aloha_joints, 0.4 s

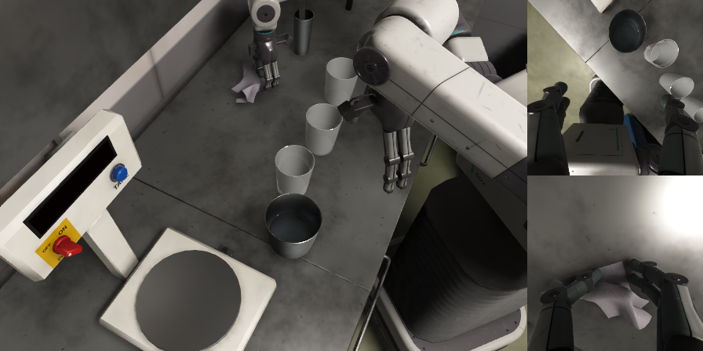R joints 32 113 -28 89 -66 78 72, 481 -612 18, -1 3 -100, -10 99 3, 38, tips 0 -28 145, 12 27 147, -12 27 147. L joints 157 5 -104 66 -42 103 -30, 484 -78 321, 0 0 -100, 0 -100 0, 126, tips 0 75 145, 12 -74 147, -12 -74 147. Torso joints 116. Camera 798 260 854, -19 -54 -82, -94 34 0
[2.744, 0.088, -1.812, 1.148, -0.731, 1.797, -0.518, 1.00, 0.000, 0.075, 0.145, 0.012, -0.074, 0.147, -0.012, -0.074, 0.147, 0.556, 1.972, -0.493, 1.558, -1.146, 1.369, 1.258, 0.30, 0.000, -0.028, 0.145, 0.012, 0.027, 0.147, -0.012, 0.027, 0.147, 0.116]

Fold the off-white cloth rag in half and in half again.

[2.744, 0.085, -1.812, 1.145, -0.731, 1.798, -0.519, 1.00, 0.000, 0.075, 0.145, 0.012, -0.074, 0.147, -0.012, -0.074, 0.147, 0.554, 1.968, -0.497, 1.557, -1.149, 1.363, 1.257, 0.30, 0.000, -0.028, 0.145, 0.012, 0.027, 0.147, -0.012, 0.027, 0.147, 0.116]
